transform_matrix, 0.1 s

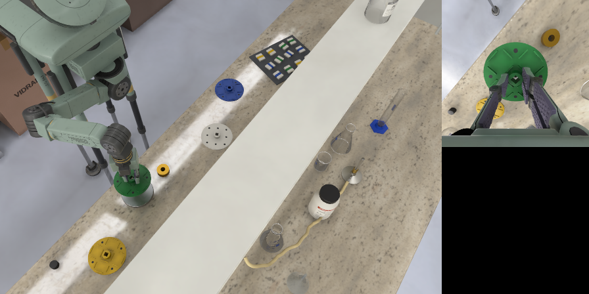R 607 -255 1040, 0 0 -100, 66 75 0, 26. Base. Camera 1202 -528 2219, -31 41 -86, 77 63 2
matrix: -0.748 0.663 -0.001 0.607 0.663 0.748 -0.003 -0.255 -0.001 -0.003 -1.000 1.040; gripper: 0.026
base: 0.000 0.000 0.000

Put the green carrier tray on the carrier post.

matrix: -0.748 0.663 0.000 0.607 0.663 0.748 -0.002 -0.255 -0.001 -0.001 -1.000 1.028; gripper: 0.022
